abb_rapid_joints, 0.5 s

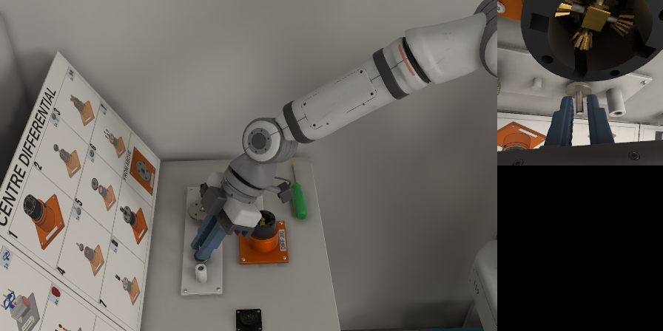R joints 6 24 104 42 28 114, 685 3 33, 52 26 -81, -44 90 0, 14. Torso joints 250. Base. Camera 595 675 794, 1 -76 -65, -100 0 -2
MoveAbsJ [6.1,23.7,104.0,42.3,27.6,113.9], vmax, fine, tool0;
g_MoveTo 14.1;
Set_torso [249.5];
Set_base [0.0,0.0,0.0];

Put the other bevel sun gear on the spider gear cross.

MoveAbsJ [6.2,23.0,103.6,41.0,28.4,115.3], vmax, fine, tool0;
g_MoveTo 0.0;
Set_base [0.1,0.0,0.0];
